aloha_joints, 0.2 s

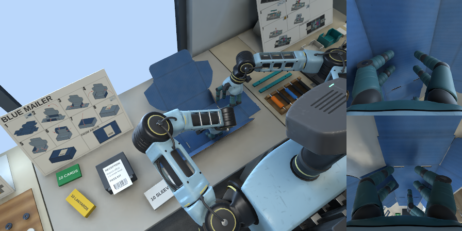R joints 83 48 -88 104 -86 74 55, 467 -123 841, 1 28 -96, -100 0 0, 40, tips 18 -28 131, 19 28 131, -19 28 131, -19 -28 132. L joints 108 12 -120 116 -112 65 109, 421 0 809, 42 -2 -91, 91 -3 42, 40, tips 19 27 131, 19 -28 131, -19 -28 131, -19 28 131. Torso joints 602. Base. Camera 22 344 1752, 48 -22 -85, -51 -86 -6
[1.884, 0.211, -2.092, 2.024, -1.947, 1.129, 1.897, 0.35, 0.019, 0.027, 0.131, 0.019, -0.028, 0.131, -0.019, -0.028, 0.131, -0.019, 0.028, 0.131, 1.449, 0.843, -1.539, 1.824, -1.505, 1.292, 0.959, 0.36, 0.018, -0.028, 0.131, 0.019, 0.028, 0.131, -0.019, 0.028, 0.131, -0.019, -0.028, 0.132, 0.602, 0.000, 0.000, 0.000]

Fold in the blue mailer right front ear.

[1.867, 0.201, -2.111, 2.022, -1.977, 1.121, 1.921, 0.58, 0.019, 0.028, 0.131, 0.019, -0.054, 0.131, -0.019, -0.051, 0.131, -0.019, 0.028, 0.131, 1.439, 1.051, -1.489, 1.963, -1.381, 1.331, 0.872, 0.36, 0.018, -0.028, 0.131, 0.019, 0.028, 0.132, -0.019, 0.029, 0.131, -0.019, -0.028, 0.131, 0.601, 0.000, 0.000, 0.000]
